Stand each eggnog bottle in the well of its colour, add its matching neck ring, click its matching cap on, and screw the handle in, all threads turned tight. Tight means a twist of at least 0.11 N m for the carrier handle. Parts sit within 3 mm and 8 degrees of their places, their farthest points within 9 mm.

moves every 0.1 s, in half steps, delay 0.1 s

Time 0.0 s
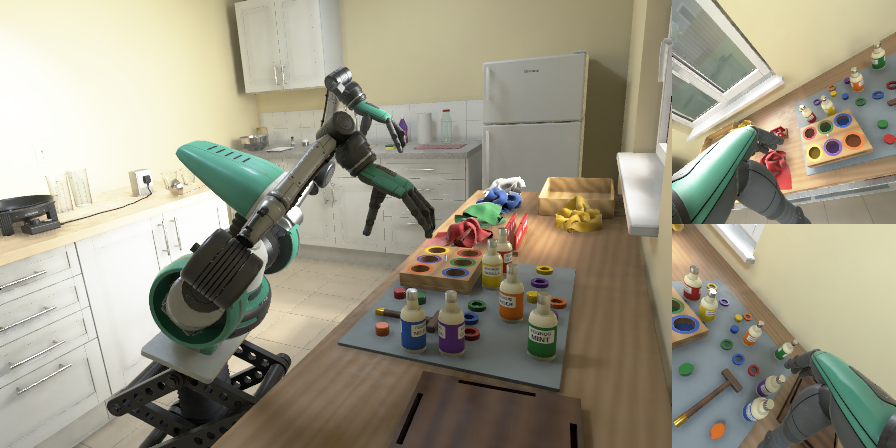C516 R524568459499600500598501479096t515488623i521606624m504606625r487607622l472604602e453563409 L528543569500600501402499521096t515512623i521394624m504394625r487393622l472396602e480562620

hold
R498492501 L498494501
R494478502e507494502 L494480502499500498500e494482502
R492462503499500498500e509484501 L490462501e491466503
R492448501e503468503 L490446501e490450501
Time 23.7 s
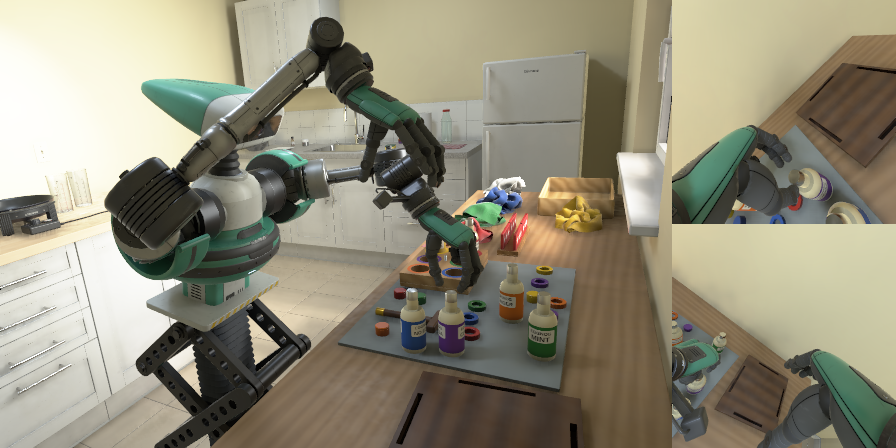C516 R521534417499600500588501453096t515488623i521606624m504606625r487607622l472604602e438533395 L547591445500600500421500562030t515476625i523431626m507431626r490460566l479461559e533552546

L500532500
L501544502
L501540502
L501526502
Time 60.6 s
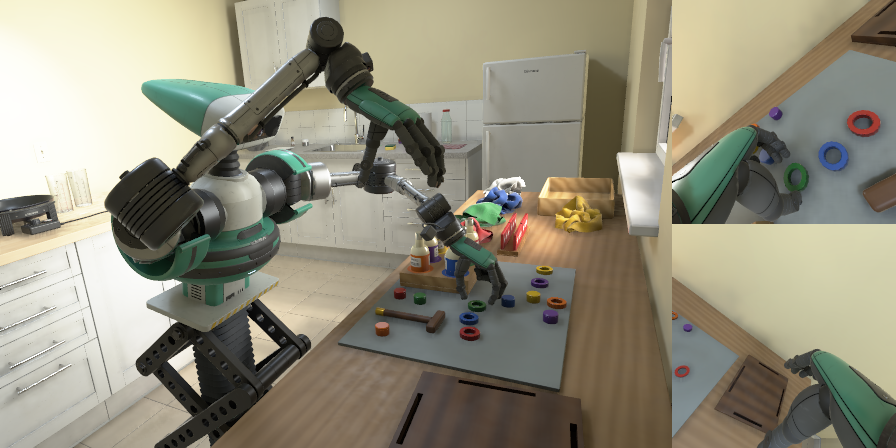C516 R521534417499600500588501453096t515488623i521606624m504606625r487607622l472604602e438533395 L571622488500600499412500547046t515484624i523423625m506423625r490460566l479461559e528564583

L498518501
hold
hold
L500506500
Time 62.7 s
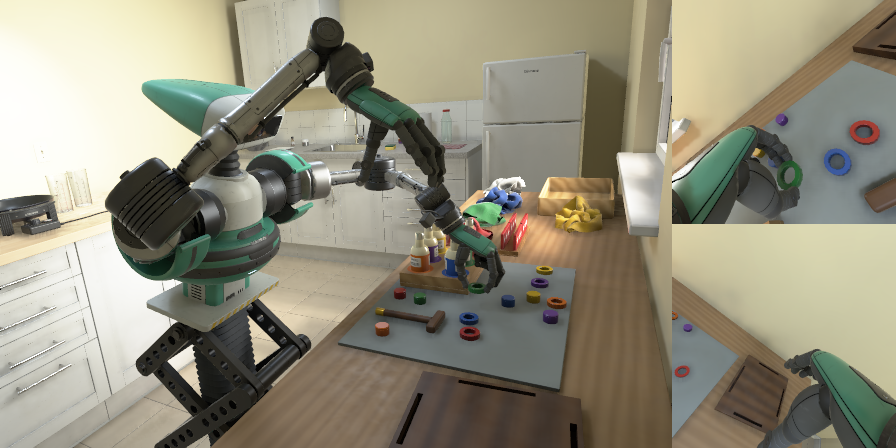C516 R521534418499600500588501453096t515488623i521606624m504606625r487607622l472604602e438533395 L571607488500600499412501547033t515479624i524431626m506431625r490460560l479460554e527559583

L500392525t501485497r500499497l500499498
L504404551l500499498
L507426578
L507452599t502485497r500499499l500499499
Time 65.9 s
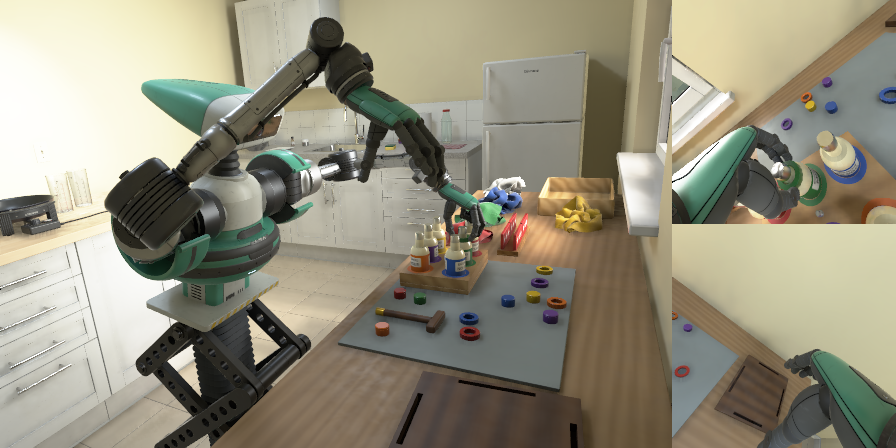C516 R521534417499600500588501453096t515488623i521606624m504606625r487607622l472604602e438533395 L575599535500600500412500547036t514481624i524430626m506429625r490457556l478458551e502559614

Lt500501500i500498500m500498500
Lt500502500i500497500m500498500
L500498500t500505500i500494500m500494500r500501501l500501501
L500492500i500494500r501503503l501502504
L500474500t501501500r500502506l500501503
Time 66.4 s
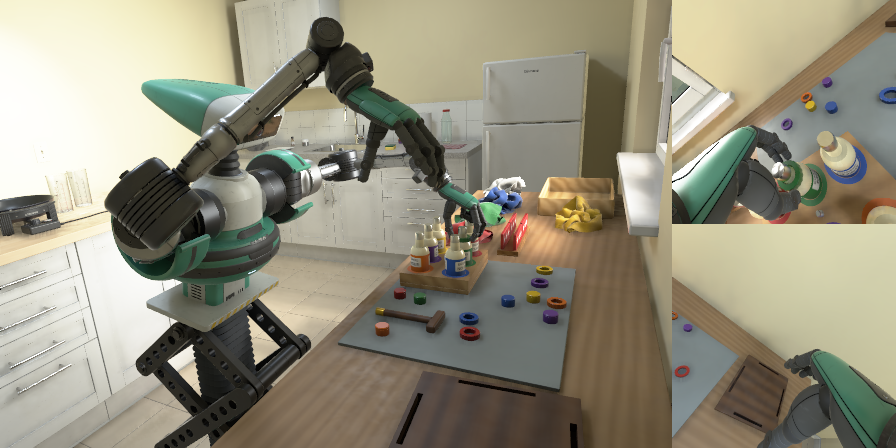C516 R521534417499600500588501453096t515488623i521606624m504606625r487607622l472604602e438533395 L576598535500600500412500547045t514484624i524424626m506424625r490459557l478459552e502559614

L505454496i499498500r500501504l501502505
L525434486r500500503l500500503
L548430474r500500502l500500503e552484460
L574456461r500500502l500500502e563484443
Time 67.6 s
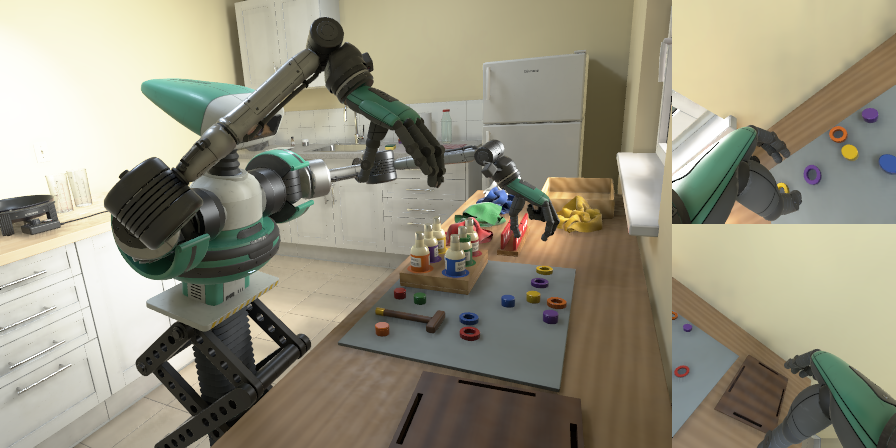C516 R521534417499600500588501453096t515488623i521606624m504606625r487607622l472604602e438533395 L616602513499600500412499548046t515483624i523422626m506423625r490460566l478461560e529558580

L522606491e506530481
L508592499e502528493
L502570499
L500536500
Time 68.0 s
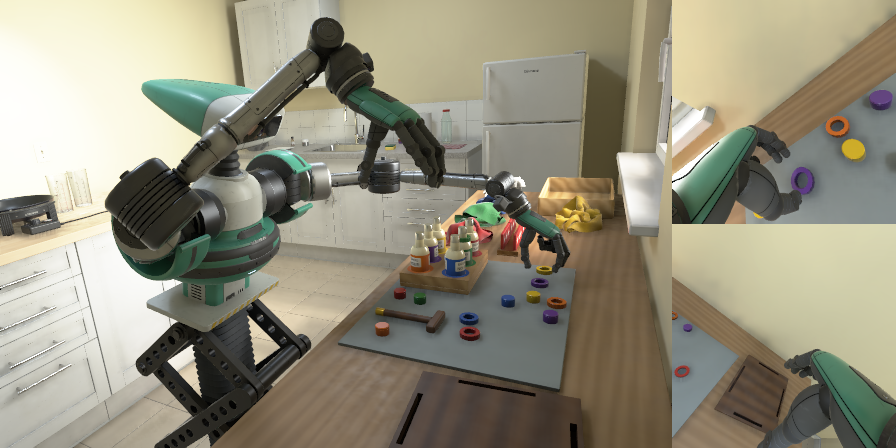C516 R521534418499600500588501453096t515488623i521606624m504606625r487607622l472604602e438533395 L618617513499600500412499547046t515483624i523422626m506423625r490460566l478461560e530564576

hold
hold
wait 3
L498498501
hold
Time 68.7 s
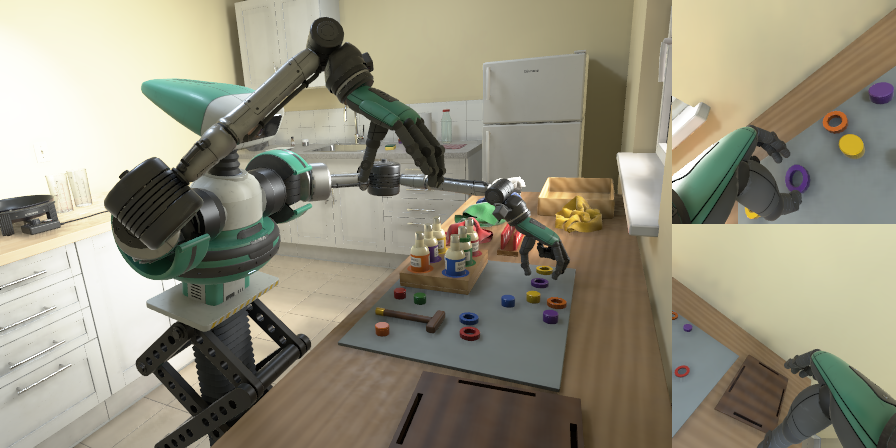C516 R521534417499600500588501453096t515488623i521606624m504606625r487607622l472604602e438533395 L618619513500600500412500547046t515483624i523422626m506423625r490460566l478461560e530564576

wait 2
L500510500
L497522499
L497528499
L497526499
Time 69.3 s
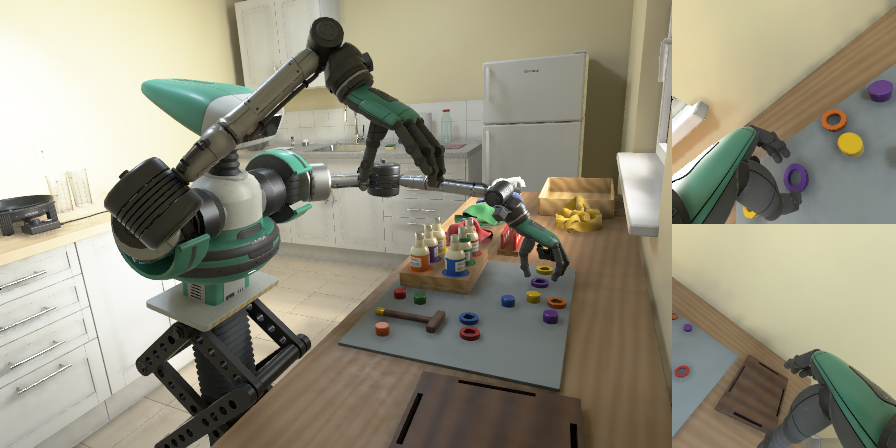C516 R521534417499600500588501453096t515488623i521606624m504606625r487607622l472604602e438533395 L617622513500600500412500547046t515483624i523422626m506423625r490460566l478461560e530566576

L498516501
hold
hold
Lt500501500
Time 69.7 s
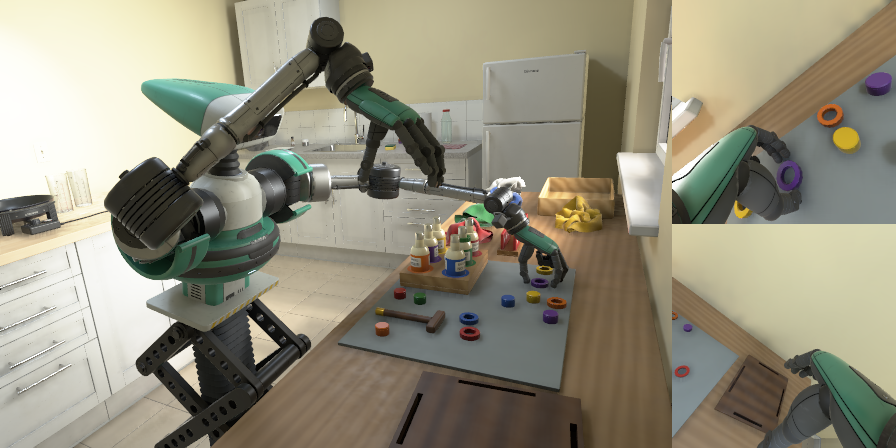C516 R521534417499600500588501453096t515488623i521606624m504606625r487607622l472604602e438533395 L617624513500600500412500547045t515483624i523422626m506423625r490460566l478461560e530566576

hold
Lt500495500i500505500m500505500
hold
Li500505500m500505500
Lt500495500i500506500m500505500
Li500506500m500505500
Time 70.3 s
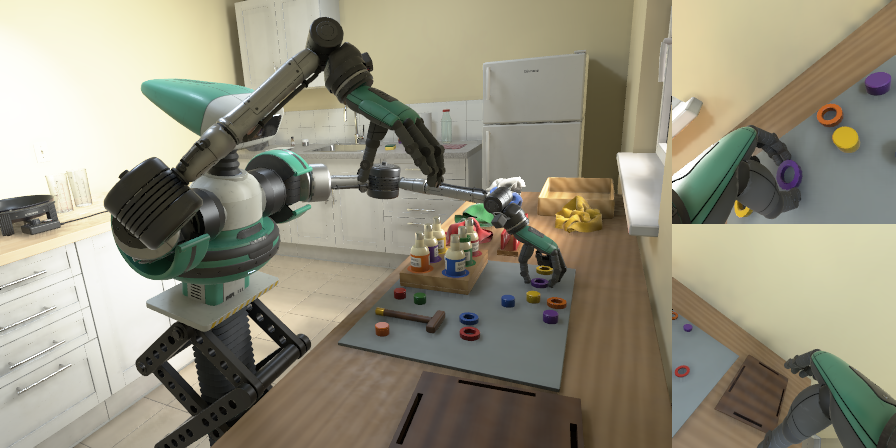C516 R521534418499600500588501453096t515488623i521606624m504606625r487607622l472604602e438533395 L617624513499600500412500547037t515480625i523428626m506428625r490460566l478461560e530566576

Lt500495500i500506500m500505500
Lt500496499i500502499m500501499
Lt500490498i500503499m500502499r500499499l501500498
Lt501485497i499505498m500505498r500500497
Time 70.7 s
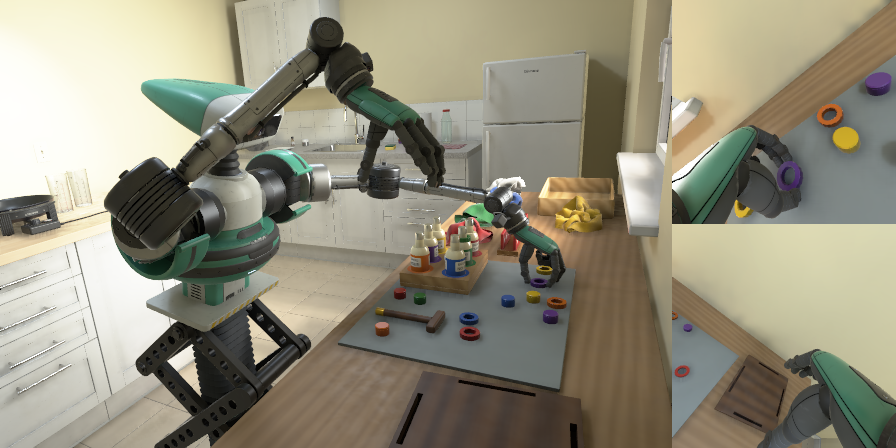C516 R521534417499600500588501453096t515488623i521606624m504606625r487607622l472604602e438533395 L617624513499600500412500547035t515480625i524431625m506430625r490460566l479461559e530566576

Lt501484496i499507498m500506498l501500497
L502490499t501484497m500507498r500500497
L502468499r500500497l501500497
L500434500i499508499r500500497
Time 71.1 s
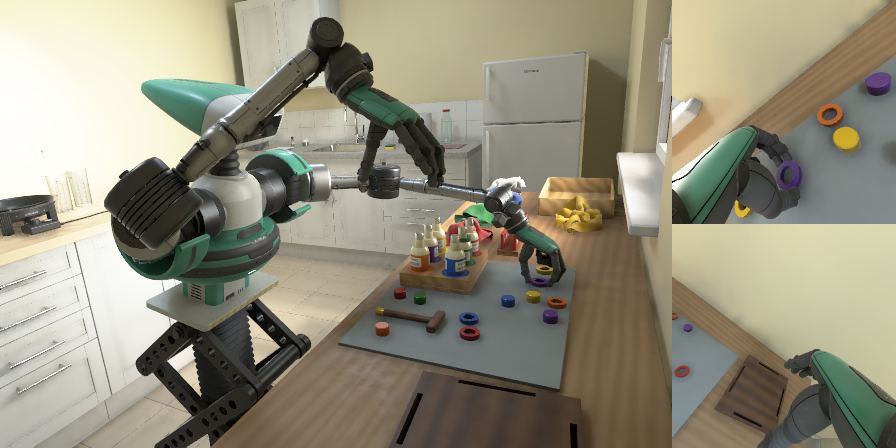C516 R521534417499600500588501453096t515488623i521606624m504606625r487607622l472604602e438533395 L617621512500600500412500547033t515479624i524431625m507430625r490460562l479461556e530566576

L498406501r500500497l500500498
L496390501r500500497l500500498e498458507
L491386503
L477392512r500499498l500499498
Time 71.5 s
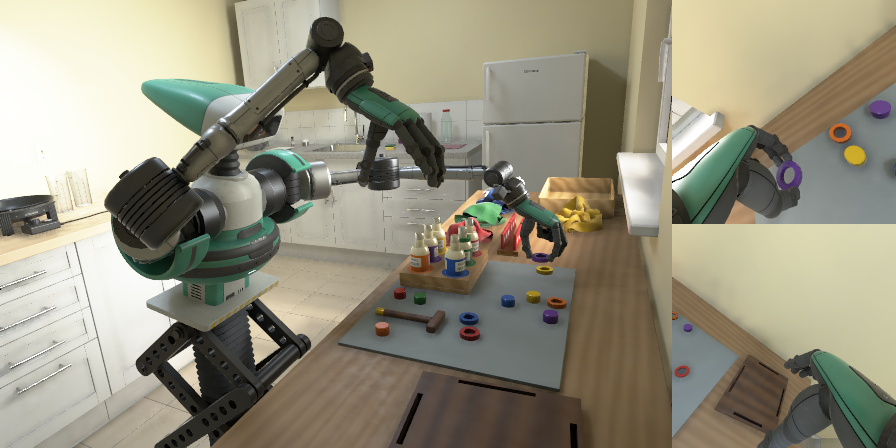C516 R521534417499600500588501453096t515488623i521606624m504606625r487607622l472604602e438533395 L616599513500600500412500547033t515479624i524431626m507430625r490460559l479461553e530558578

L455404523500498500500
L432426537500494500500
L413454550500492500500t502485497m499507498r500499499l500499499
L402476553501492502500
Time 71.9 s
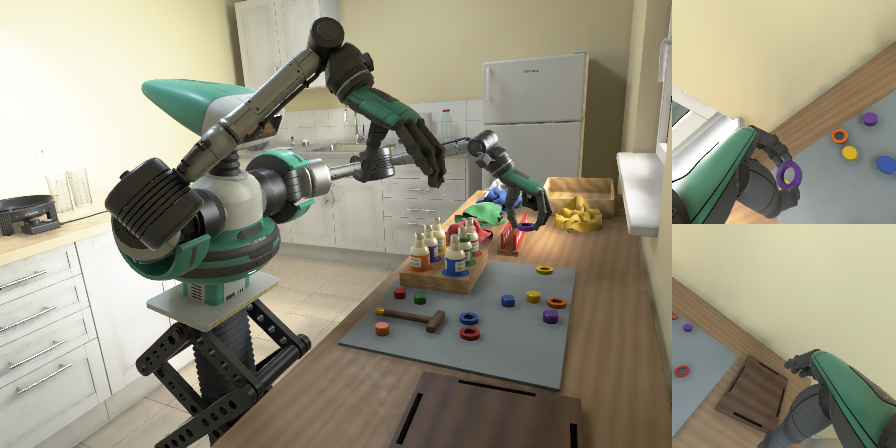C516 R521534418499600500588501453096t515488623i521606624m504606625r487607622l472604602e438533395 L602586521501600500410501544033t515479624i524431626m506430625r490459557l478459552e524555590

L400488554501492502500
L399492552501492502500i499508498r499499499l500499499
L398492555501492502500
L398494555501492502500
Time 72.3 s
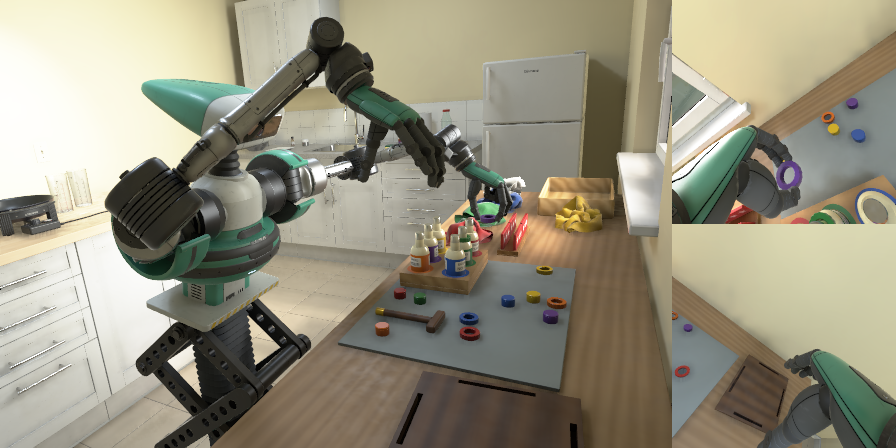C516 R521534417499600500588501453096t515488623i521606624m504606625r487607622l472604602e438533395 L582584532501600500408501538033t515479624i524431626m506431625r490458556l478458551e512556606

L398492555499492503500
L398494555499492504500
L398492555501492504500
L412500546501494502500e426516543
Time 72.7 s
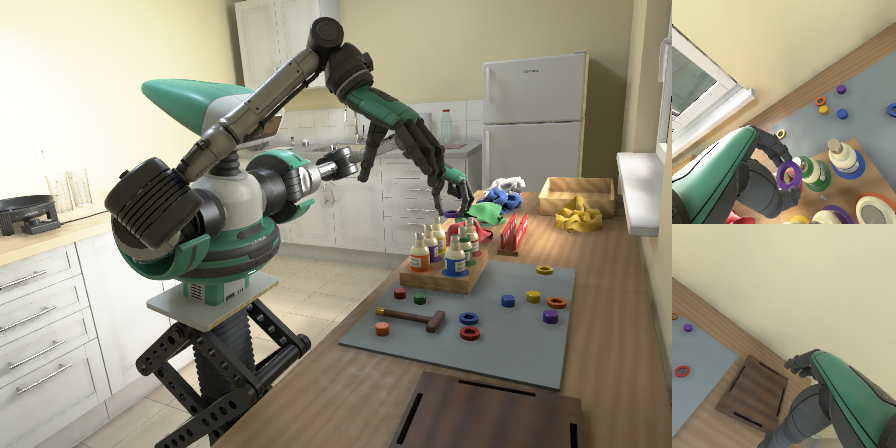C516 R521534418499600500588501453096t515488623i521606624m504606625r487607622l472604602e438533395 L562582543501600500406501533033t515479624i524431626m506431625r490458556l478458551e495558618

L435512534501496502500
L464518518
L485514507
hold
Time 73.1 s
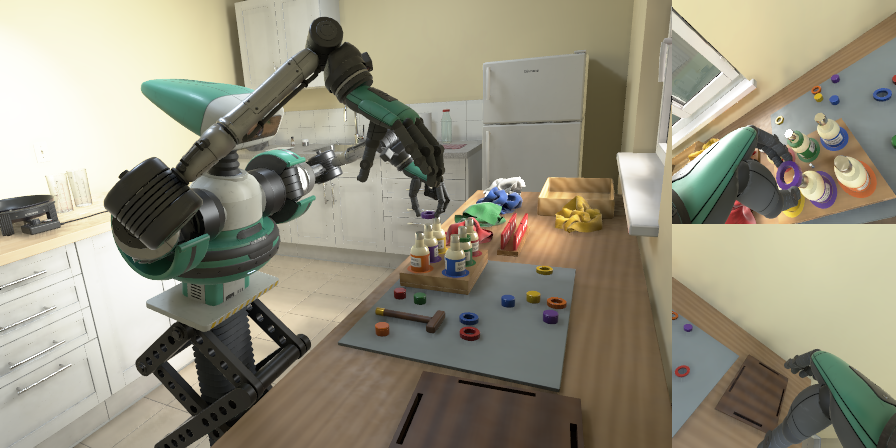C516 R521534418499600500588501453096t515488623i521606624m504606625r487607622l472604602e438533395 L555585546500600500405500532033t515479624i524431626m506431625r490458556l478458551e486560622

hold
hold
L501514502500498500500
L501528502
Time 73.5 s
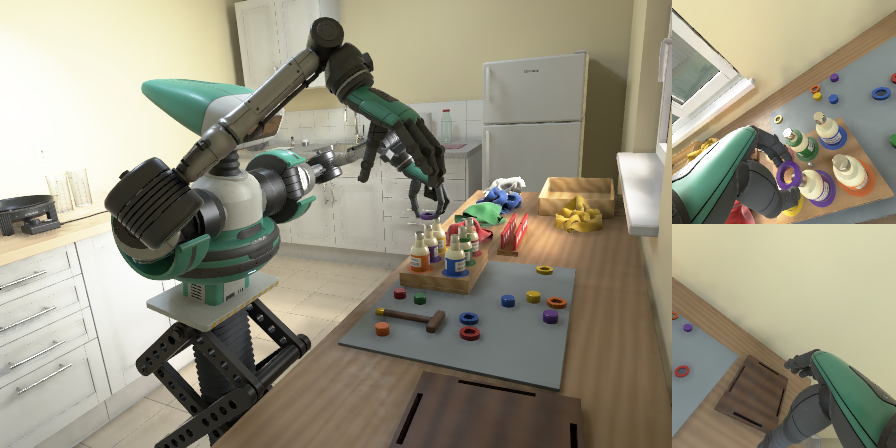C516 R521534417499600500588501453096t515488623i521606624m504606625r487607622l472604602e438533395 L555586546500600500405500532033t515479624i524431626m506431625r490458556l478458551e486560622

L500534500
L500530500
L500536500
L500542500
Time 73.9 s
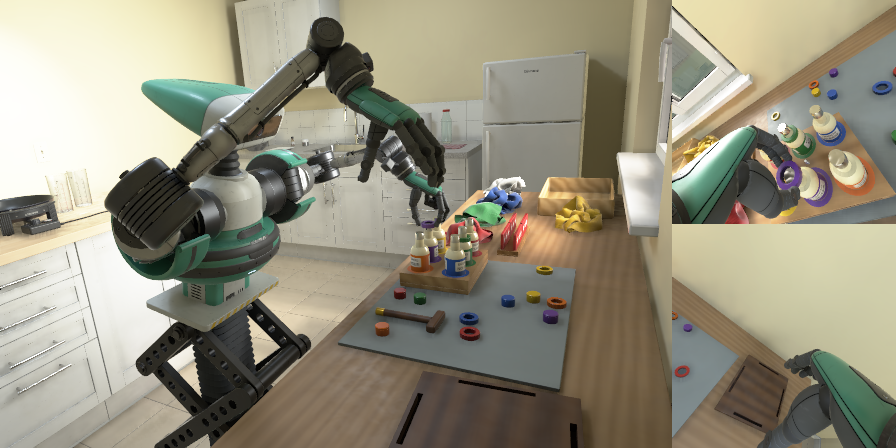C516 R521534417499600500588501453096t515488623i521606624m504606625r487607622l472604602e438533395 L555593546500600500405500531033t516479624i524431626m506431625r490458556l478458551e484560623

L498538501
L498528501
hold
L500504500
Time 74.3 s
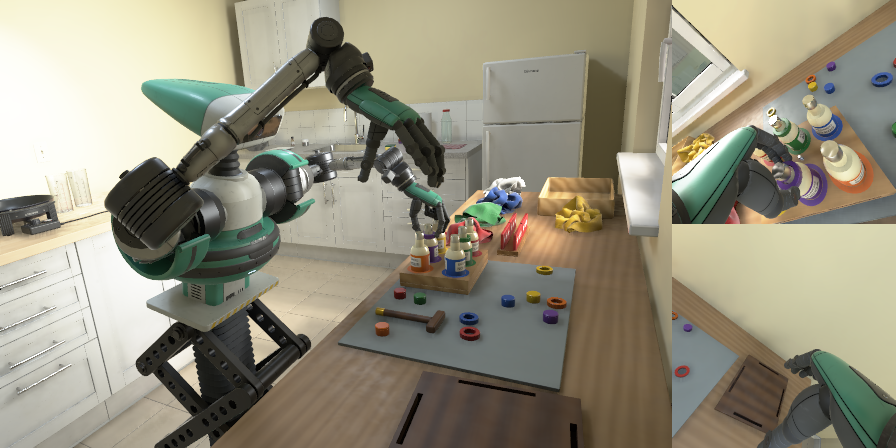C516 R521534418499600500588501453096t515488623i521606624m504606625r487607622l472604602e438533395 L555599546500600500405500531033t515479624i524431626m506431625r490458556l478458551e483560623

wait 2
Lt500492499i500504499m500503499
L500498500t500499500i500500501m500501500
Lt500501500i500499500m500499500
Lt500501500i500498500m500498500
Lt500502500i500498500m500498500
Lt500502500i500497500m500497500
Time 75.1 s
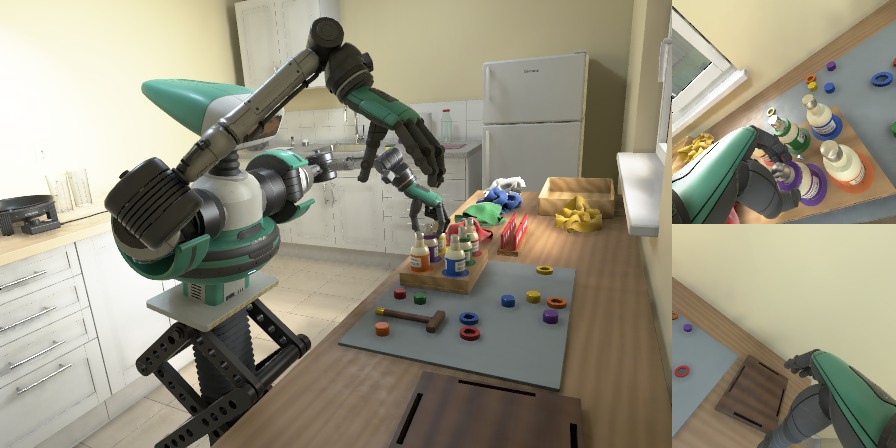C516 R521534417499600500588501453096t515488623i521606624m504606625r487607622l472604602e438533395 L555598546500600500405500531037t515481625i524429626m506428625r490458556l478458551e483560623

L500498500t500505500i500493500m500495500r500500503l500501503
L500492500t500502500i500494499m500495500r500501504
L499470498r501503505l501502506
L499448492r500501506l501501504
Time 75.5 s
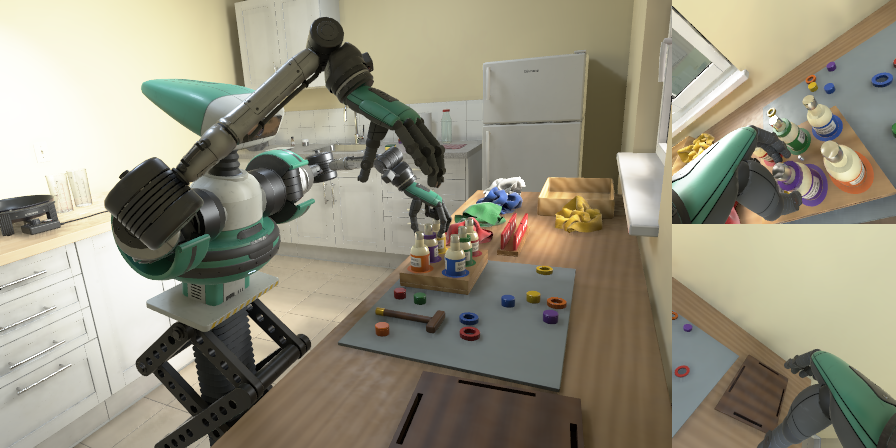C516 R521534418499600500588501453096t515488623i521606624m504606625r487607622l472604602e438533395 L555596546500600500405500531046t515484625i524423625m506423625r490459560l478460554e484560623

L502428468500502500500l500500503
L505424439500504500500r500499503l500500502
L510446415500516500500r500500502l500500502
L511476399500528500500
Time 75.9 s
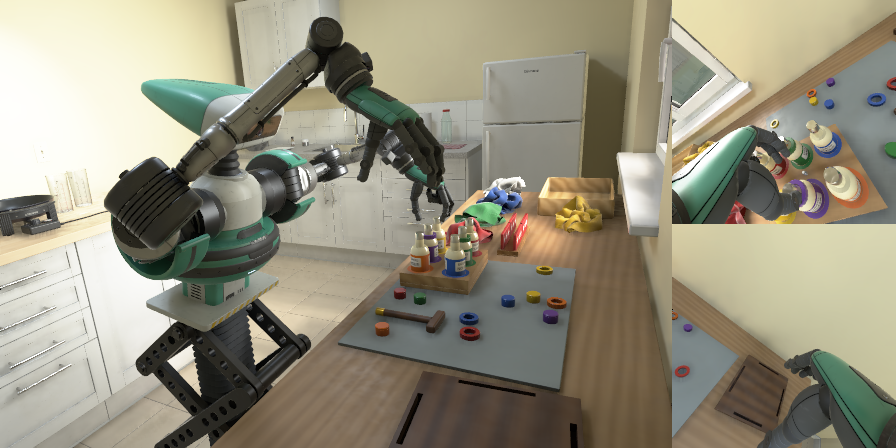C516 R521534417499600500588501453096t515488623i521606624m504606625r487607622l472604602e438533395 L557583533500600500407500538046t515484625i524422625m506423625r490460565l478460558e496558618

L512498391500530500500r500500501
L512508384500528500500l501501501
L512512382500526500500e578484430
L511514381499526498500e570482424
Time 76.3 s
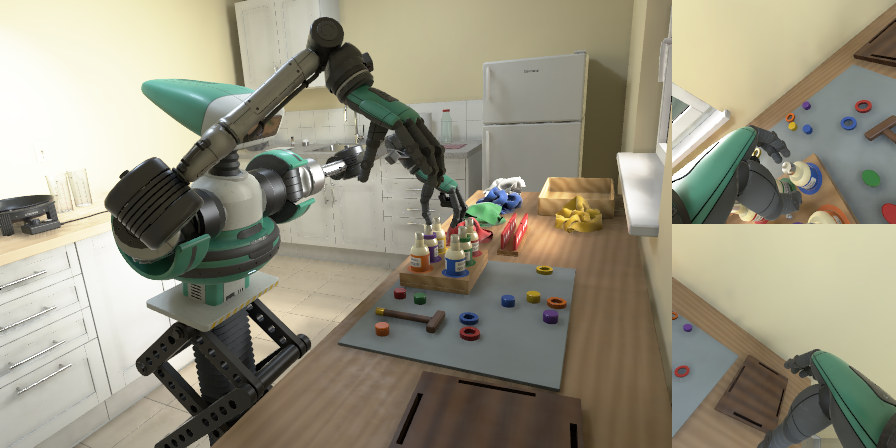C516 R521534418499600500588501453096t515488623i521606624m504606625r487607622l472604602e438533395 L559584510499600501417499555046t515484625i524422625m506423625r490460566l479461560e513555605

L514512382499524498500
L512514382497524499500
L513524386497528499500
L513536393499530498500
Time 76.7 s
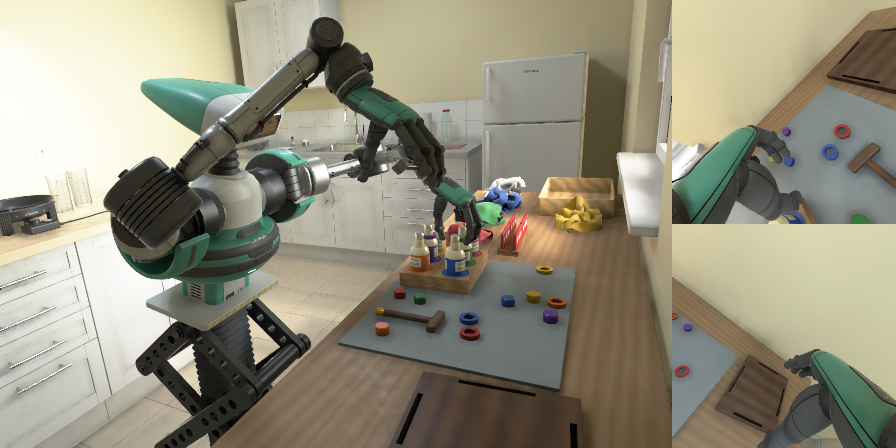C516 R521534417499600500588501453096t515488623i521606624m504606625r487607622l472604602e438533395 L561587489500600500426500568046t515484625i524422625m506423625r490460566l479461560e525553588

L510562410499522498500
L507586432e520522453
L505608463e511530471
L504614486e504534488
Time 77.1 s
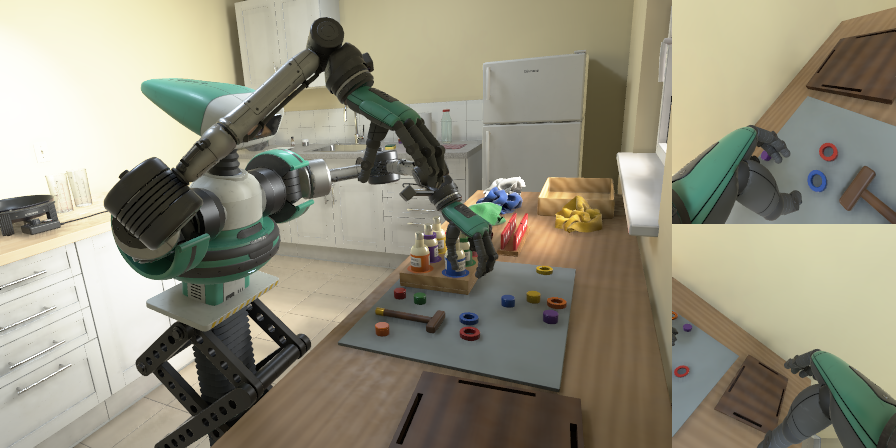C516 R521534417499600500588501453096t515488623i521606624m504606625r487607622l472604602e438533395 L563603474500600501434499575046t515484625i524422625m506423625r490460566l479461560e530558576

L504598499
L501574504
L499540503
L499514503500500500500
